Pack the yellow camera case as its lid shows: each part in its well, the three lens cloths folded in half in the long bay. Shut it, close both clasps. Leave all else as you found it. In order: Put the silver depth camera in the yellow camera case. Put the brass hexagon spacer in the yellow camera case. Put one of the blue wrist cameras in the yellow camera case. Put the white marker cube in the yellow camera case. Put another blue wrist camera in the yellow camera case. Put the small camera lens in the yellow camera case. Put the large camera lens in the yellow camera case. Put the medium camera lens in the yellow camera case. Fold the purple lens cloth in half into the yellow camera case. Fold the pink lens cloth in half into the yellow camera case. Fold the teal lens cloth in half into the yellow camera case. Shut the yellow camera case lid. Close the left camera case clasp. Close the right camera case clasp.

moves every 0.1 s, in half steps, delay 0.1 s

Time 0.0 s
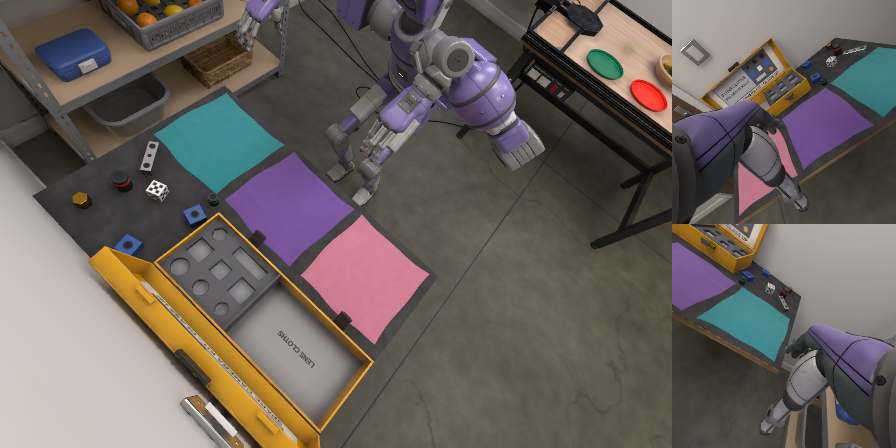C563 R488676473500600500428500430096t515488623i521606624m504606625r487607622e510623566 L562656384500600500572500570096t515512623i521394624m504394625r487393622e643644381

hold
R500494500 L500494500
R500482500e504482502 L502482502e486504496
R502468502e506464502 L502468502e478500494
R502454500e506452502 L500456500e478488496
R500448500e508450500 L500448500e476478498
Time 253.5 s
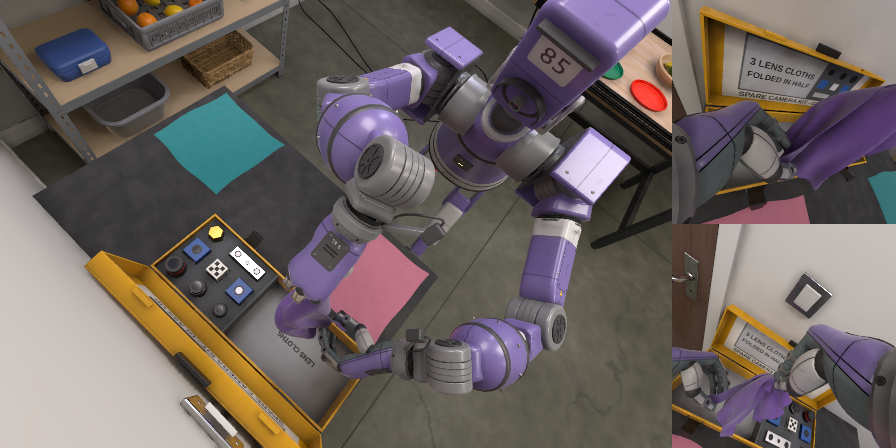C563 R519625284500600500434500425000t515539625i522550626m505548625r487547621e529616366 L535667276458555572564461566023t515473624i521436625m504434625r487436621e639657279

Lt500496500i500505500m500504500r500505500
Lt500496500i500505500m500504500r500505500
Lt500496500i500505500m500504500r500505500
Lt500495500i500506500m500504500r500505500
Lt500495500i500506500m500504500r500505500
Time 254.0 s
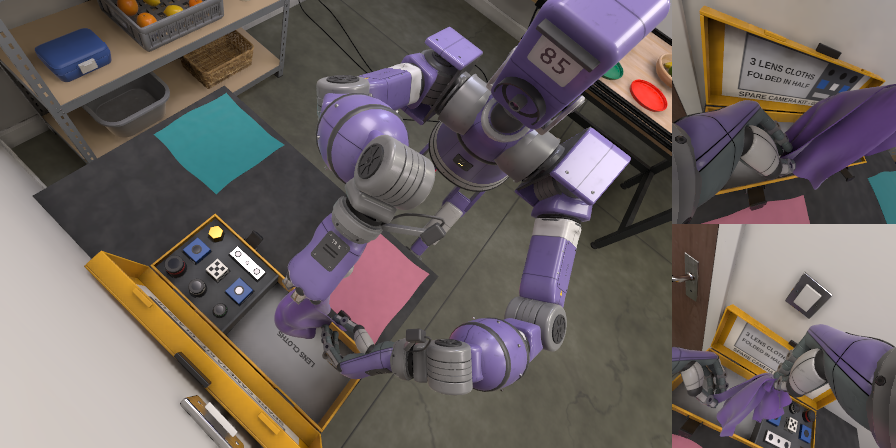C563 R519625284500600500434500425000t515539625i522550626m505548625r487547621e529616366 L535667276458555572564461566010t515467624i521444626m504440625r487444621e639657279

Lt500495500i500506499m500504500r500505500
Lt500495500i500506499m500505500r500505500
Lt500495500i500505499m500505500r500505500
Lt500494500m500505500
Lt500492499m500505500
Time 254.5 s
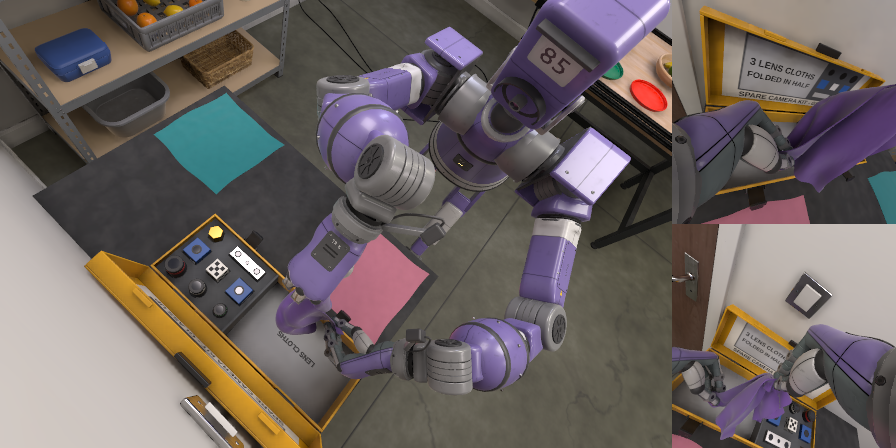C563 R519625284500600500434500425000t515539625i522550626m505548625r487547621e529616366 L535667276458555572564461566000t515463625i521449626m504447625r487452622e639657279

Lt500494499i500503499m500505500
Lt501490497i499506498m500501499
Lt502478492i498513495m501505497
Lt504466484i497520491m501508495
Lt504464482i497522490m501509495
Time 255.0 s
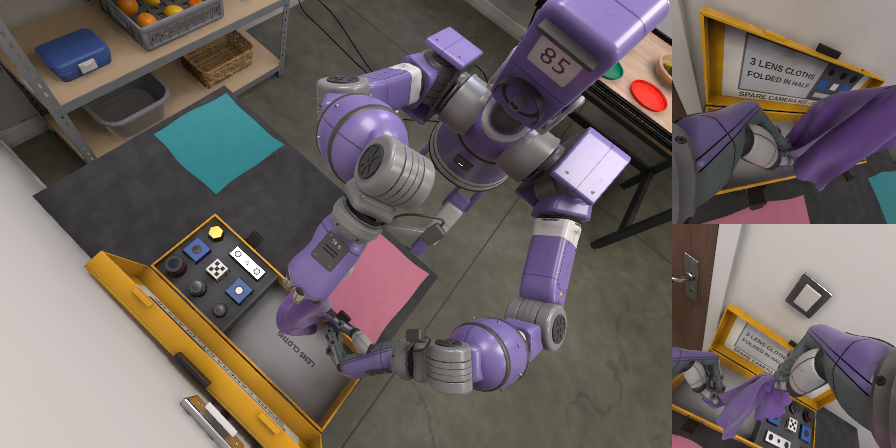C563 R519625284500600500434500425000t515539625i522550626m505548625r487547621e529616366 L535667276458555572564461566000t515460625i521450626m504450625r487453622e639657279

hold
hold
hold
hold
hold
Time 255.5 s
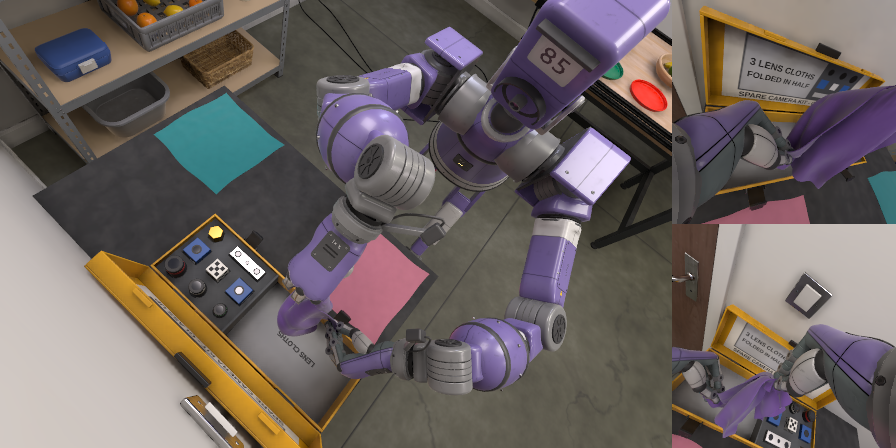C563 R519625284500600500434500425000t515539625i522550626m505548625r487547621e529616366 L535667276458555572564461566000t514458625i522451625m505450625r487453622e639657279

hold
hold
hold
hold
hold
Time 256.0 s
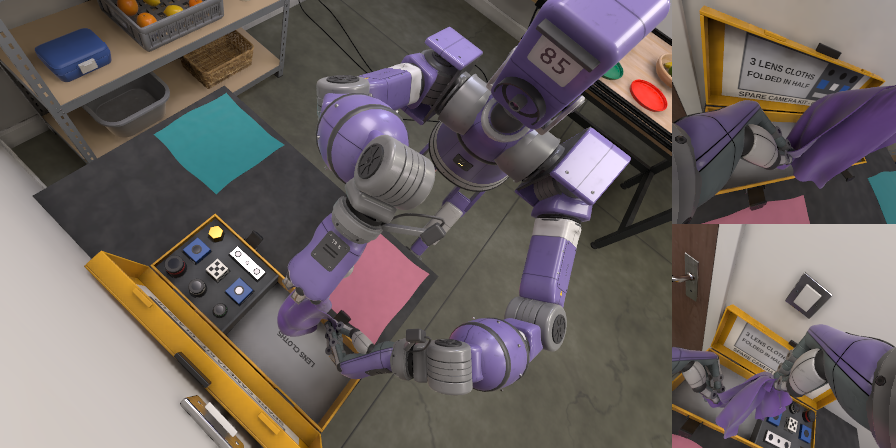C563 R519625284500600500434500425000t515539625i522550626m505548625r487547621e529616366 L535667276458555572564461566000t514458625i522451625m505450625r487453622e639657279

R496502504498500498500 L502494496496500500500
R490506508496500494500 L506488494492500500500e510490492
R484510514492500490500e476516526 L510480490486500500500e514482488
R480514518488500486500 L514474486482500500500
R478516522486500484500 L516466484478500500500
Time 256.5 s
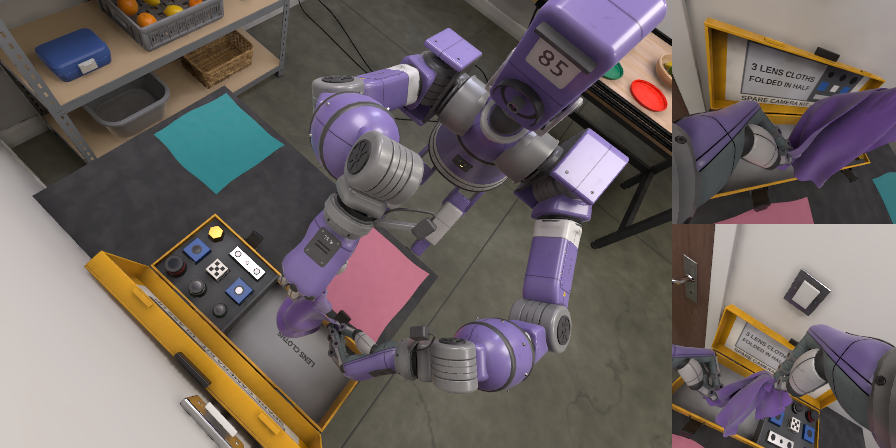C563 R517627285505600495434500425000t515539625i522550626m505548625r487547621e525620371 L536665274458560568564466569000t514458624i522451625m505450625r487453622e641654277

R478522520486498484500 L516468484478500500500
R480526518486500482500 L516466482478502500500
R484528516484500482500 L514466484478502500500
R486528514484500484500 L512464486478502498500
R486530514486500484500 L510462490478502494500
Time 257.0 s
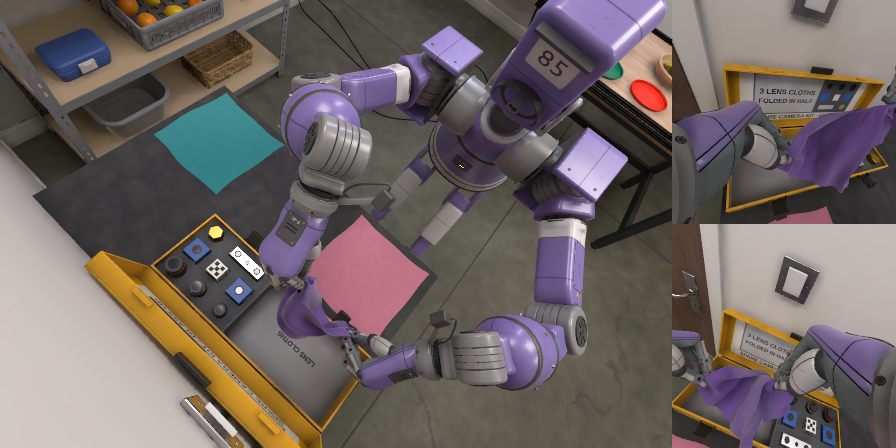C563 R513633290521596482435500424000t515539625i522550626m505548625r487547621e517631380 L540656269458573555564481574000t514457624i522451625m505450625r487453622e644648275

R488532514486500482500 L506460490478502492500
R490530512486500482500 L502460492480502492500
R494530506486500482500 L502458492480502490500
R498530502486500484500 L502458494480502490500
R502532498484500484500 L502458494480502490500
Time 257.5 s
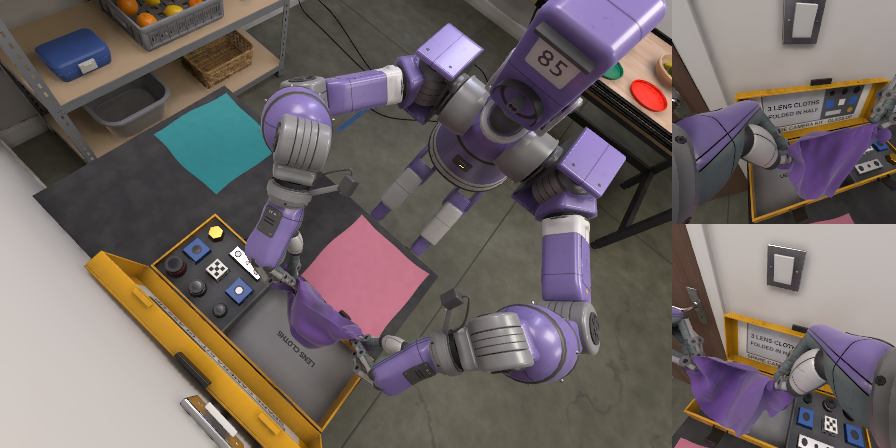C563 R511641292535589470435500424000t515539625i522550626m505548625r487547621e514642388 L542646267465585540565490576000t513457624i522451625m505450625r487453622e640638275

R502530496484500482500 L500458496480502488500
R506530494486500482500 L496460500480502488500
R504528494486500484500 L492462502482502488500
R506530492484500484500 L490462506482500486500
R508530492484500482500 L488462508482500486500
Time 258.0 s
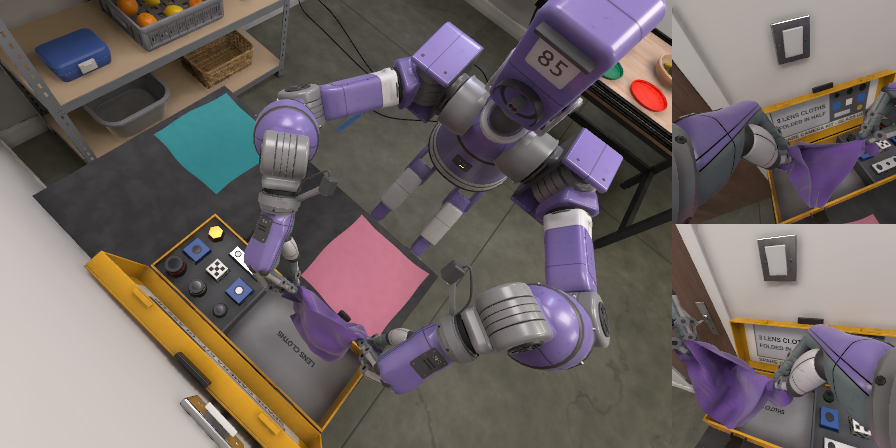C563 R512648290547578460435500424000t515539625i522550626m505548625r487547621e514651392 L542636265474593527565496576000t513457624i522451625m505450625r487453622e635630277

R510530490486500482500 L488462508482500486500
R514526486486500484500 L488464508482500486500e470452522
R520526482486500484500e508532508 L484466514482500484500e466450526
R520524482486500482500 L478468518484500484500
R518524484486500484500 L476470520484500484500
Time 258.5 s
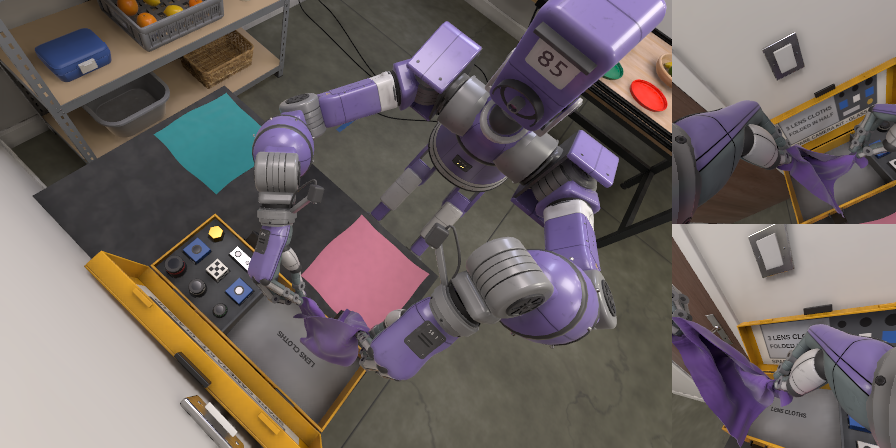C563 R516655286559563449435500424000t515540625i522550625m505548625r487547621e517662395 L538626268489599509565500576000t513457624i522451625m505450625r487453622e624615285

R516524484486500484500 L476472520486500486500
R514518488490500488500 L480478516490500488500
R510512490492500492500 L486486510492500492500
L492494506
R502502498
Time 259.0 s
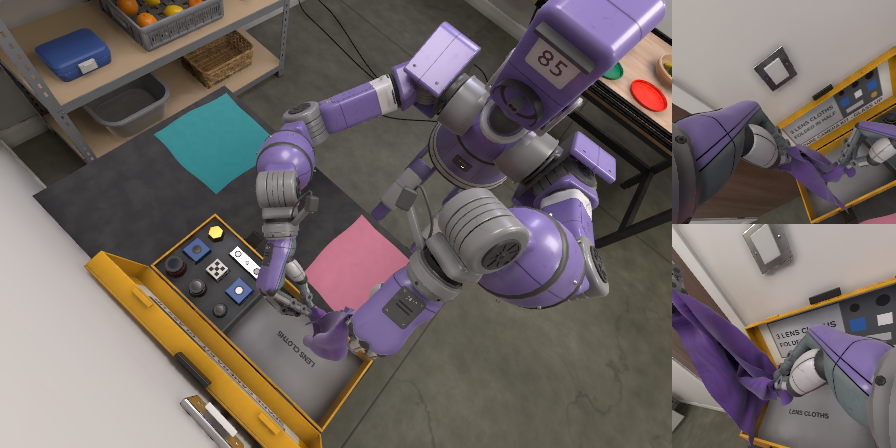C563 R520659283566550444435500424000t515540624i522549625m505548625r487547621e519669395 L534620271500600500565500576000t514457624i522451625m505450625r487453622e616609292

hold
hold
hold
Rt503524489i498488495m500497497r500505501
Rt501501497i499507500m499511500r499518502 L500500500500500498500
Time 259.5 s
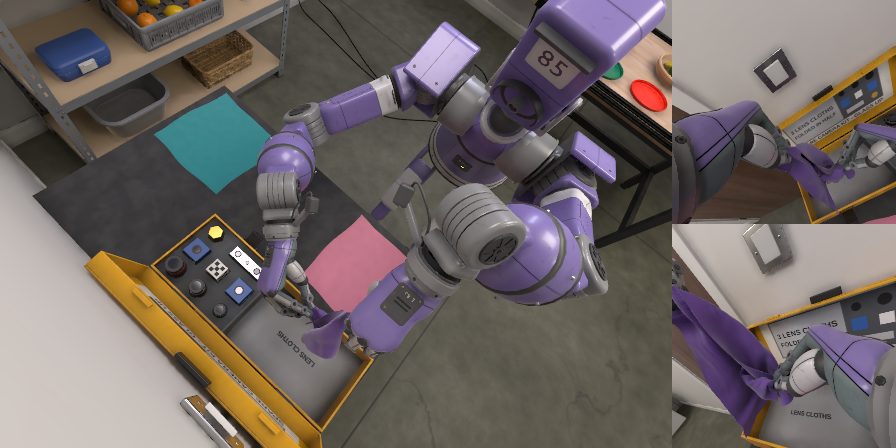C563 R520659283566550444435500424000t515540624i522549625m505548625r487547621e519669395 L533620272499600500565501576000t514457624i522451625m505450625r487453622e616609292

Rt500481500i500522501m499523502r498527501
Rt500476500i500521499m500527501r500521500
Rt500477501i500522499m500518499r502509499
Rt500490500i500511499r502506499
Ri500505500m500502499
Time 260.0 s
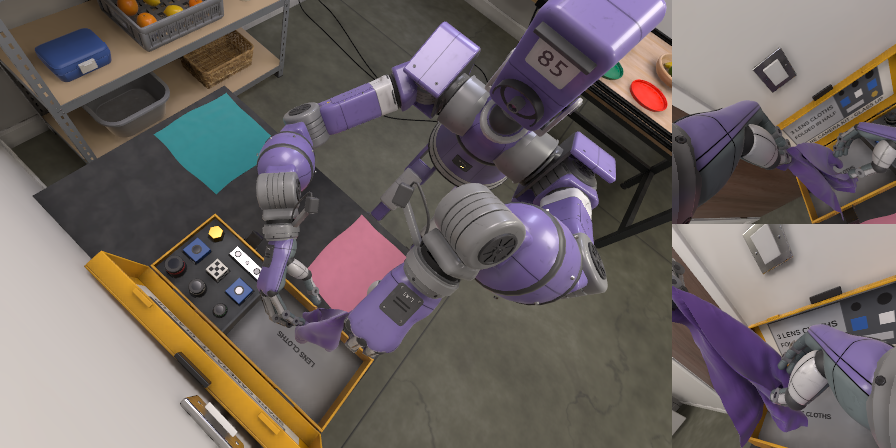C563 R520659283565550444435500424042t515518624i521575625m504575625r487573622e519669395 L533620271500600500565500576000t514457624i522451625m505450625r487453622e615608292

hold
hold
hold
hold
hold
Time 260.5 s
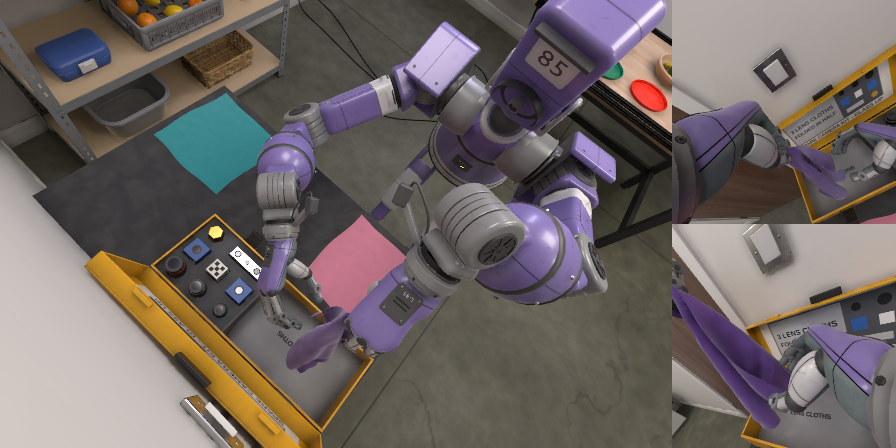C563 R520659283565550444435500424045t515516624i521577625m504576625r488577622e519669395 L533620272500600500565500576000t514457624i522451625m505450625r487453622e615608292

R498500502
R498498502
R494496506
R490492508
R484488514
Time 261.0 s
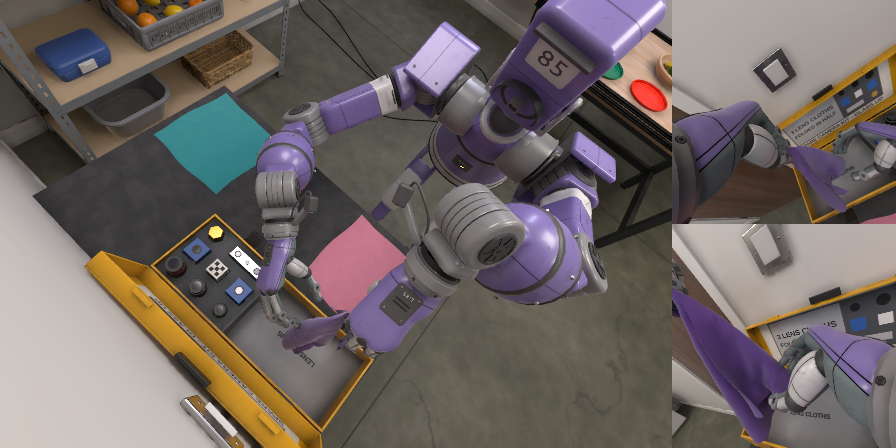C563 R519659284565550444435500424045t515516624i521577625m504576625r488577622e519668396 L533620271500600500565500576000t514457624i522451625m505450625r487453622e615608292

R480484518
R476482520
R474480522
R478482520
R480484518
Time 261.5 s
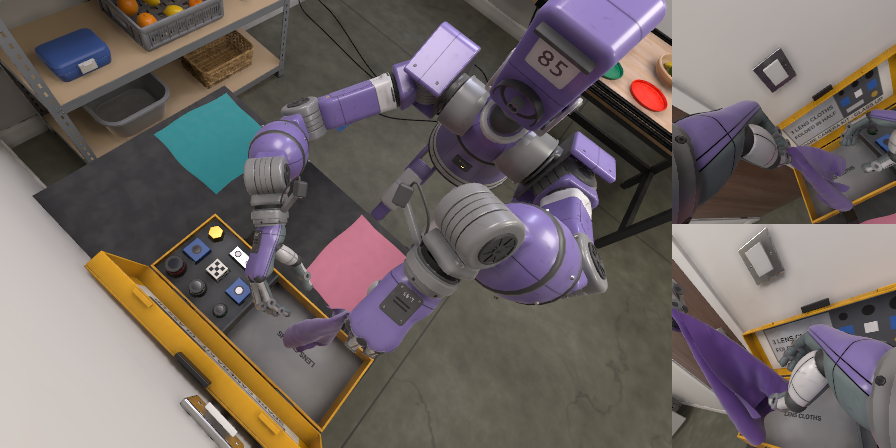C563 R513654289565550444435500424045t515516624i521577625m504576625r488577622e517666399 L533620272500600500565500576000t514457624i522451625m505450625r487453622e615608292

R482486514
R488490510
R494496506
hold
hold
